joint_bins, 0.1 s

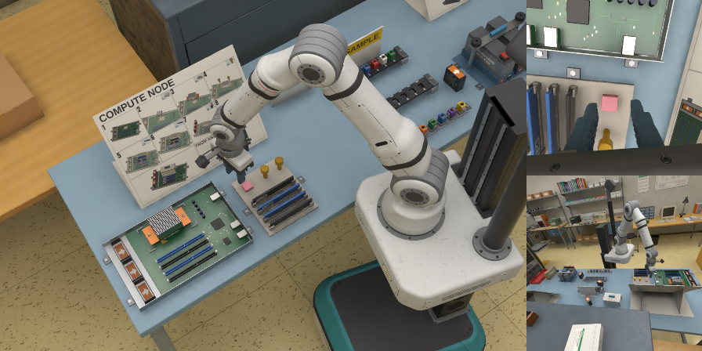R joints 38 31 118 0 31 -63, 427 -285 97, 0 0 -100, 42 -91 0, 36. Torso joints 585. Base. Camera 578 657 1558, -13 -52 -84, -94 33 -6

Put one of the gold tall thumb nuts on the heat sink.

137 123 138 126 123 117 83 128 128 128 128
